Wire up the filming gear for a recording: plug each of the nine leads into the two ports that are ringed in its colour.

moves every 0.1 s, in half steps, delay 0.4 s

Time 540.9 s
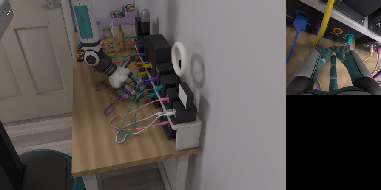C538 R491662463569573496472521406015t500485647i514495647m509513647r491513647l485495647e434516462

R471490485500486508500m501501500r499501500
R483494492500490503500
R493498496
hold
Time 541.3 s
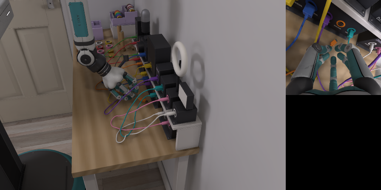C538 R483660459563578505483519403025t500479647i520493646m512516647r488516647l480494647e433510454

hold
hold
R514498505501510501500t500498500i502500500m501502500r499502500l498499500
R529498513500520503500
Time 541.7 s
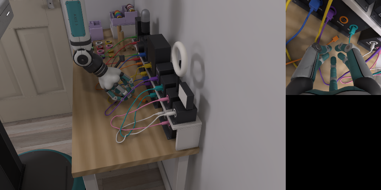C538 R481659458562578507487519403026t500479647i520493647m512517647r488517647l480494647e433509452

R538500518499524501500
R539500519499524501500
R535504515500522503500
R529510510501518501500
R521514503
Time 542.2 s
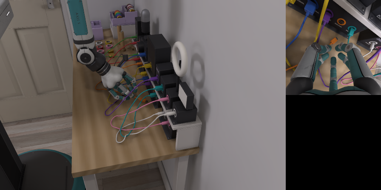C538 R485659460561579502478519404029t500477647i521493647m513518647r487518647l479493647e432509457

R513512498
R506508497
hold
hold
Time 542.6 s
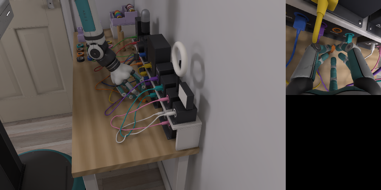C538 R493661463560580493464519409030t500477647i522493647m513519647r487519647l478493647e433513462

R497498497500502500500t500500499
hold
hold
hold
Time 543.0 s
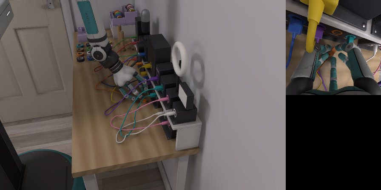C538 R494663463560580493464519409030t500477647i522493647m513519647r487519647l478493647e433514462

R498498496511504499500i499500500m499499500r501499500l501501500
R498500493523510499500t500501500i497501499m498497499r502497499l503501499
R500500492528514499500t500504498i492502496m495493496r505493496l508503496
R500498492530516497500t500501501i499500500m500499500r500499500l501500500
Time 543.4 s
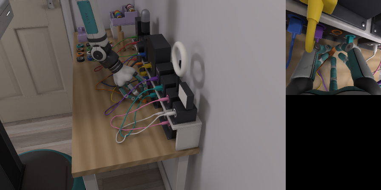C538 R494663463560580492463519409030t500477646i522493647m513519647r487519647l478493647e433514462

R500498492531516498500t500501500i498501499m499498499r501498499l503501499
R500498492528514499500t500503499i495502498m497496498r503495498l505502498
R498498493517508499500t500504498
Rt500502499i497501499m498497499r502497499l503501499
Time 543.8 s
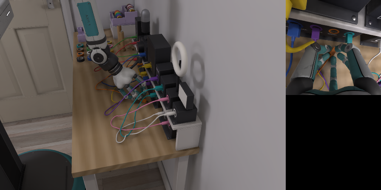C538 R494663462560580502455536419021t500480645i517494645m510514645r490514645l483495645e434514457

Ri500500501m500500501r500500501l500500501
Rt500496502i507497503m505506503r495507503l492497503
hold
hold
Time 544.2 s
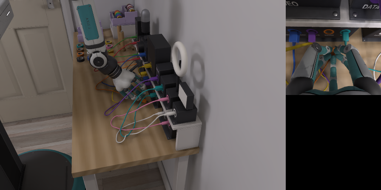C538 R494663461561579509450547427014t500482644i513496643m508511643r492511643l487496643e435514453

Ri503499501
Rt500499501i502500501m501502501
R499500499t500498500i503499500m501502500r499502500l498499500
R497502497t500498500
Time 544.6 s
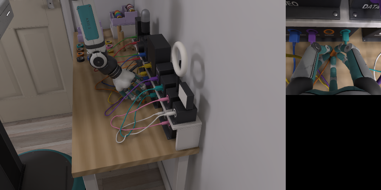C538 R494663461561579509450547427025t500479646i519493646m512516646r488517646l480494646e435514453

R498502496i501500500
R498502496
hold
hold
hold
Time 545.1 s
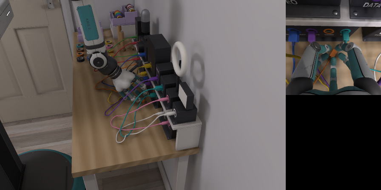C538 R494664461561579509450547427030t500477646i522493646m514518646r487518646l478493646e435515453

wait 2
R494504497500502500500
R493510496497502500500
R494512497497502500500
R499508499r499501501
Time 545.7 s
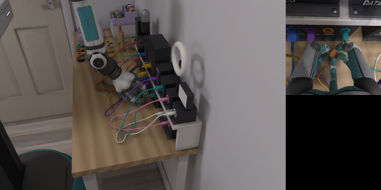C538 R494664461561579509450547427030t500476647i522493646m514519646r487519646l478492646e435515452

R499506499
Rr497504503
Rr496506503
Rr495507504
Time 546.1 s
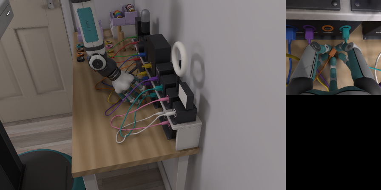C538 R493666460561579507449546427028t500476647i522493646m514519646r488516645l478492646e436517453

Rr495508504
hold
Rr494509505
Rr493510505
R500500497
R500498497r492511505
R499496499r492511505
R496496499r492511505
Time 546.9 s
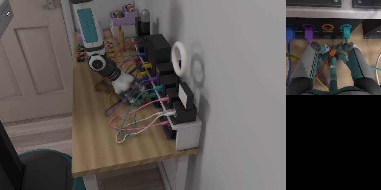C538 R493666460561579507449546427028t500476647i522493646m514519646r489516645l478492646e436517453

R493496499r493510505
R494498500r502498499
R496502499r503496498
R499506499r503495498
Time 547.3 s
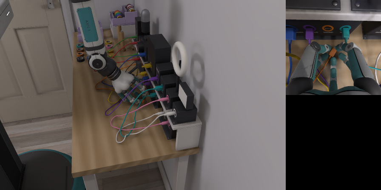C538 R493666461561579507449546427035t500476647i522493646m514519646r483524649l478492646e435516453

R499504499
R499502499r501498499
hold
hold
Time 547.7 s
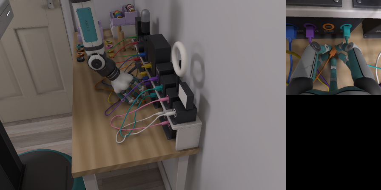C538 R492666461561579507449546427033t500476647i522493646m514519646r485521648l478492646e435517454

Rl500501501
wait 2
R499500499t500503500i498500500m499498500r502498500l502501500
R499502499t500503499i496501499m498497499r503496498l505502498
R497502500t500501500i499500500m500500501r501499500l502501499
R497502500t500503501i497501501m498498501r502497501l504501500
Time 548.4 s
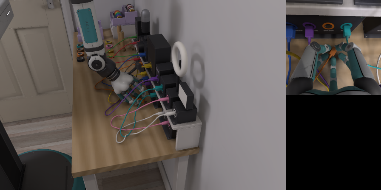C538 R492667461561579507449546427031t500476647i522493646m514519646r486519647l478493647e436517454

R497502500t500504501i497501501m498497501r502497501l504501501
Rt500505500i496502500m497496500r502496500
R497502500t500502499i497501499m498498499r501498499l502501499
R499502501t500505497i492502496m495494496r504494496l507503496
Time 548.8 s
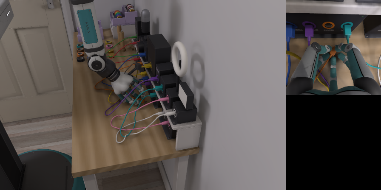C538 R492667461561579507449546427026t500479647i520493646m513517647r488517646l481494646e436518454

Rt500506497i491503495m494492495r505493496l509503495
R499500499
R499500499t500503499i496501498m497496498
Ri497501499l505504497
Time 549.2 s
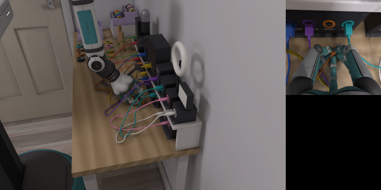C538 R492668461561579507449546427016t500484646i515495646m509513646r492513645l485495646e436518454

hold
hold
Rr502495498
hold
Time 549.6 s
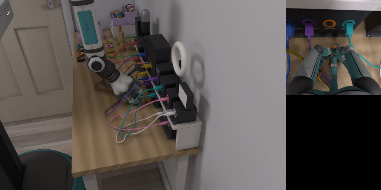C538 R492669461561579507449546427009t500488645i510496644m508510644r494511645l488494645e436519454

hold
R499496499r502495497
hold
R499494499500500497500
R499492499498500496500
R497490500497500494500
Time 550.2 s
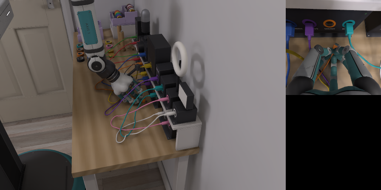C538 R492668461561579507449546427009t500488645i510496644m508510644r494511645l488494645e436519454

R497488500498498493500
R497484500500494492500
R497482497498492490500
R497480497497490492500
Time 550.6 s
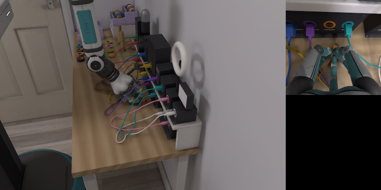C538 R492667461563577506450546427009t500488645i510496644m508510644r494511645l488494645e436518455

R499480499498490493500
R499482499501490493500
R499484499500492494500
R499490499
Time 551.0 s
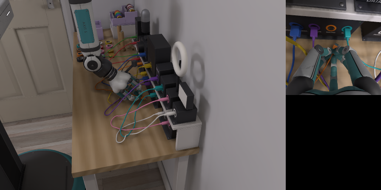C538 R491663461568573508457548423009t500488645i510496644m508510644r494511645l488494645e435517454

hold
hold
hold
hold
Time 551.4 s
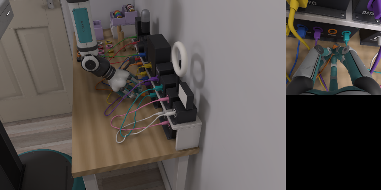C538 R492660462570571512464549421009t500488645i510496644m508510644r494511645l488494645e435515452

R499496499499494499500
R501494499497490497500
R503492500494486497500
R506490503493482496500
R507490504491480495500
R507490504491478495500
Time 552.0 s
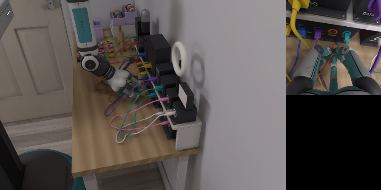C538 R492660462570570513466549419009t500488645i510496644m508510644r494511645l488494645e435515452

R507490504491478495500
R509492502491480495500
R509494502493484496500
R507496504496486496500
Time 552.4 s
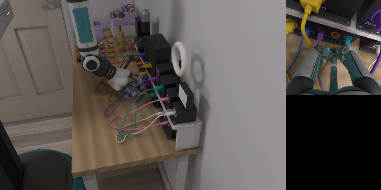C538 R493658463570569518479544413009t500488645i510496644m508510644r494511645l488494645e435514449

R506498505497490497500
R503498503499494499500
R501498501
hold
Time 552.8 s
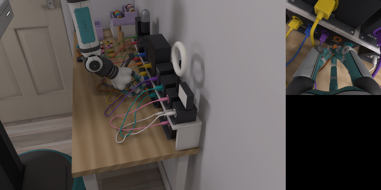C538 R495657464569568524493539408009t500488645i510496644m508510644r494511645l488494645e435514447

hold
hold
hold
R503500497500502500500
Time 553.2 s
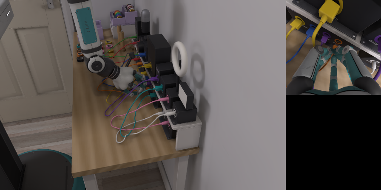C538 R496657465569568526497538408009t500488645i510496644m508510644r494511645l488494645e435514447

R507502498
R508502500501502501500
R506500500
R504498498
R503500500
R503502500
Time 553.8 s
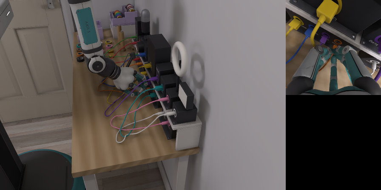C538 R497658465569568526496538408009t500488645i510496644m508510644r494511645l488494645e436515447

R503502500
R504498498
R504496498
hold
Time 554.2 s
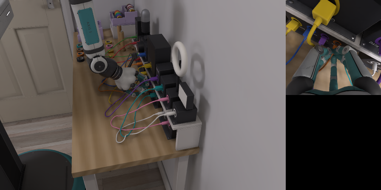C538 R499658465569568526496539408009t500488645i510496644m508510644r494511645l488494645e436516447

R504498501
hold
hold
Rt500502499
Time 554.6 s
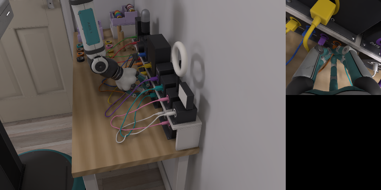C538 R499658465568568525496539408009t500488645i510497644m507510644r494511645l488494645e436516447

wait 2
R499496499
R496496499
R494496497
R491496498
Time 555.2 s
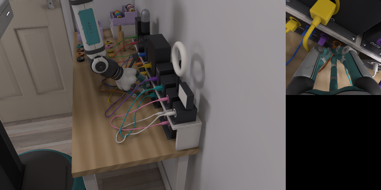C538 R499659465568568525496539408009t500488645i510497644m507510644r494511645l488494645e436516447

R491494498
R496494499
R499494499
hold
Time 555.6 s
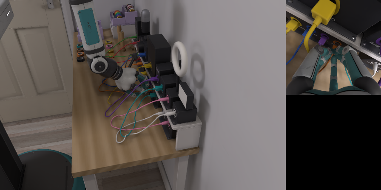C538 R498658465569568525496539408009t500488645i510497644m507510644r494511645l488494645e436515447

hold
hold
hold
R500498500
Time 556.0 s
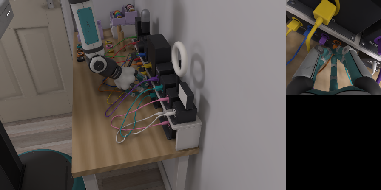C538 R498657465569568525496539408009t500488645i510497644m507510644r494511645l488494645e436515447

R503498500
R503500500
R503500500
R501500499
R501500499
R504500498
R506498500
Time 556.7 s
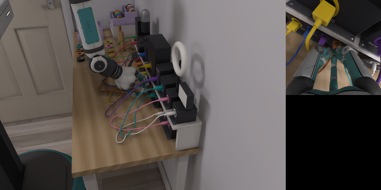C538 R499658465569568525496539408009t500488645i510497644m507510644r494511645l488494645e436515447

hold
R503498500500500497500
hold
hold
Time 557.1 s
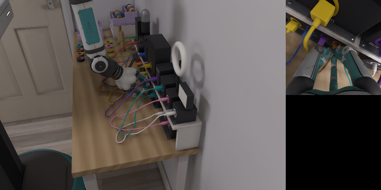C538 R499658465569568525496539408009t500488645i510497644m507510644r494511645l488494645e436516447

hold
R504494501501502496500
R506490500501502490500
R506490500503502484500
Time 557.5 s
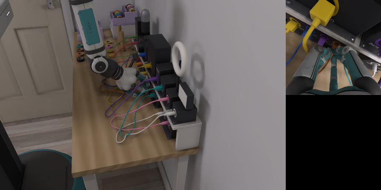C538 R499658465569568525496539408009t500488645i510497644m507510644r494511645l488494645e436516447

R506494500505502480500l506503497
R506496500504502477500t500502499
R507496498504504477500
R507498498504504477500
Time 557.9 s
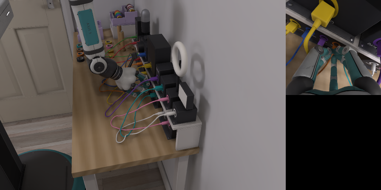C538 R500657465573563525497540408009t500488645i510497644m507510644r494512645l487495645e436517448

R508496500504504477500
R508496500502502483500
R510494498501502490500
Rr502494497l506503497
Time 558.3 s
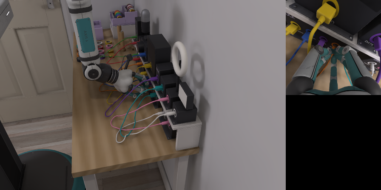C538 R499657465581553526501542409009t500488644i510497644m507510644r493512645l486495645e437522448

hold
R513494498
R514492499500502492500
R517492499499504486500
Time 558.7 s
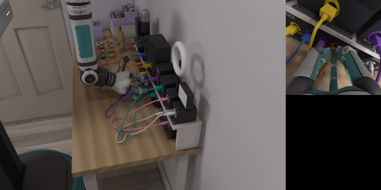C538 R499657465585546525504543410009t500488644i510497644m507510644r493512645l487495645e438527448

R520492502498506485500
R520494502499506486500
R524494500499504489500r504494496l506504497
R521496500
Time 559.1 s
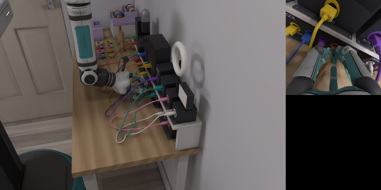C538 R499657465587543524505543410009t500488644i510497644m506509644r492512646l487494645e439529449

R524492500r504493496l505503498
R526492502
R526490502
hold
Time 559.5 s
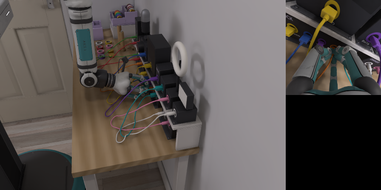C538 R500657465589539522505541409009t500488644i510497644m506509644r492513646l488495644e439531451

hold
R513492498
R501492496t500499500i499500500m500499500r502495498l503502500
R498492496t500494501i506498501m504504501r499500499l497500501
R498494496t500491502i509497502m506507502r496503500l493499502
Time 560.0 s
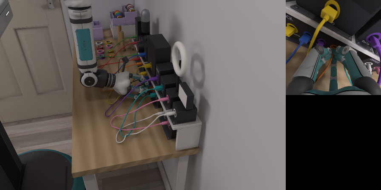C538 R500657465589539522504541409010t500488644i510497644m506509644r492513646l488495643e439531451

R491492495i509497502r496504500l493499502
R481492494l494498502
R471486493l497499501
R463478491l499500500
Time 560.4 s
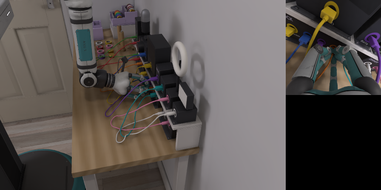C538 R500656465590538522505541409017t500483645i514495645m509512645r490514646l485495645e439531451

R453470487496500507500
R447462484492498515500r500499500
R438450482491496519500
R431440481490496523500
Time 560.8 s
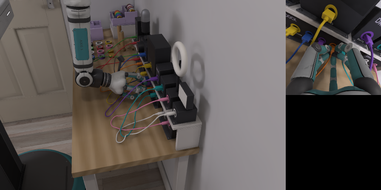C538 R494654464590537522505541409026t500479646i520493646m512516646r487518646l480493647e439529450

R432428479489496525500
R437420483486496525500t500498500i502500500m502502500r499502500l498499500
R444418487486496525500t500494500i505499500m504505500r497505500l495498500
R450420490489496525500t500491500i508498500m505508500r495507500l492497500
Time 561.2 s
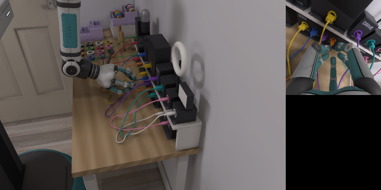C538 R483645460585549521502536407026t500479646i520493646m512516646r487517646l480494647e436516448

R457428491491496522500t500490500i510497500m506509500r494509500l490497500
R463436491491496519500t500489500i511496500m507510500r493509500l489496500
R470450492492498515500t500492500i509497500r495508500l491497500
R478462494493498510500
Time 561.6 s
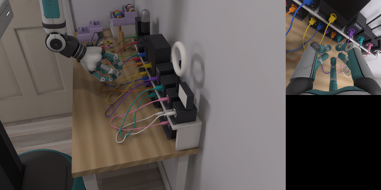C538 R468627457572567517499526403036t500473646i524492646m515521646r485521646l476492646e417483446

R490480496497498506500
R497492497
hold
hold
